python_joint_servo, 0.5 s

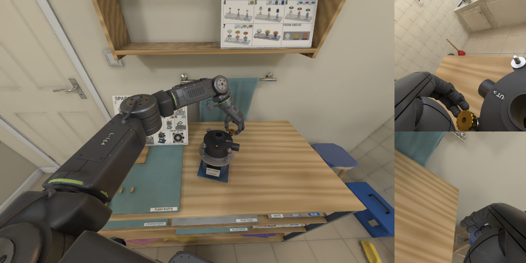R joints 27 107 -4 120 98 -70 29, 419 -385 382, 0 0 -100, 100 0 0, 81, tips 13 -10 103, 18 89 104, 3 90 105, -11 90 102, -24 88 86. L joints 91 16 -90 54 124 -74 -67, 593 12 227, 0 0 -100, 18 98 0, 25, tips 13 -21 105, 20 -58 106, 5 -58 105, -8 -35 49, -18 -34 44. Torso joints 716. Base. Head 18 42. Camera 134 24 613, 71 23 -67, 31 -95 0
right.servo_j([0.463, 1.861, -0.061, 2.086, 1.707, -1.216, 0.508])
right.gripper.move(0.081)
right.move_thumb(0.013, -0.010, 0.103)
right.move_index(0.018, 0.089, 0.104)
right.move_middle(0.003, 0.090, 0.105)
right.move_ring(-0.011, 0.090, 0.102)
right.move_little(-0.024, 0.088, 0.086)
left.servo_j([1.589, 0.272, -1.570, 0.944, 2.162, -1.295, -1.162])
left.gripper.move(0.025)
left.move_thumb(0.013, -0.021, 0.105)
left.move_index(0.020, -0.058, 0.106)
left.move_middle(0.005, -0.058, 0.105)
left.move_ring(-0.008, -0.035, 0.049)
left.move_little(-0.018, -0.034, 0.044)
torso.move(0.716)
base.move(0.000, 0.000, 0.000)
head.move(0.313, 0.731)

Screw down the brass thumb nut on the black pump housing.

right.servo_j([0.464, 1.859, -0.061, 2.083, 1.707, -1.217, 0.506])
left.servo_j([1.875, 0.420, -1.977, 1.518, 1.625, -0.713, 0.406])
left.gripper.move(0.024)
left.move_thumb(0.012, -0.021, 0.105)
left.move_index(0.020, -0.059, 0.106)
left.move_middle(0.006, -0.058, 0.105)
left.move_ring(-0.008, -0.034, 0.054)
left.move_little(-0.017, -0.032, 0.049)
base.move(0.000, 0.000, 0.001)
